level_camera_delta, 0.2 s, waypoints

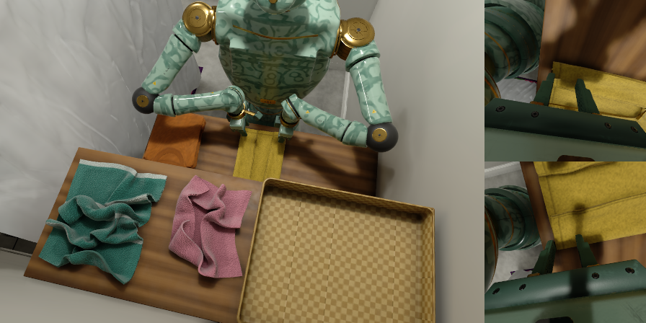R -19 1155 604, 21 98 -4, -16 0 -99, 37. L 125 1155 574, -11 99 1, -17 -1 -99, 37. Base. Camera 1202, -2 93 37, 100 3 0

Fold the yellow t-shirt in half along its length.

R500508499 L500508500 B500500500
